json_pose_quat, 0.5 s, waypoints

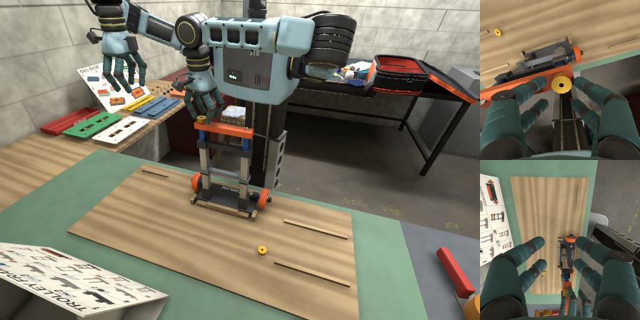R 463 -189 440, -2 0 -100, -97 -22 1, 40, tips 18 -28 131, 19 28 131, -19 28 131, -19 -28 131. L 379 9 363, -8 1 -100, -11 -99 0, 36, tips 18 26 131, 19 -26 132, -19 -25 131, -19 25 131. Base. Camera 876 408 652, -71 -39 -58, -50 86 3
{"right": {"position": [0.463, -0.189, 0.440], "rotation": [0.004, 0.783, -0.623, -0.007], "gripper": 0.040, "thumb": [0.018, -0.028, 0.131], "index": [0.019, 0.028, 0.131], "middle": [-0.019, 0.028, 0.131], "ring": [-0.019, -0.028, 0.131]}, "left": {"position": [0.379, 0.009, 0.363], "rotation": [0.003, -0.998, 0.053, 0.042], "gripper": 0.036, "thumb": [0.018, 0.026, 0.131], "index": [0.019, -0.026, 0.132], "middle": [-0.019, -0.025, 0.131], "ring": [-0.019, 0.025, 0.131]}, "base": [0.000, 0.000, 0.000]}

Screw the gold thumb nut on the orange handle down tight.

{"right": {"rotation": [0.004, 0.780, -0.626, -0.010], "middle": [-0.019, 0.029, 0.131]}, "left": {"position": [0.388, -0.008, 0.364], "rotation": [-0.021, -0.840, -0.541, 0.037], "gripper": 0.035, "thumb": [0.018, 0.027, 0.131]}}
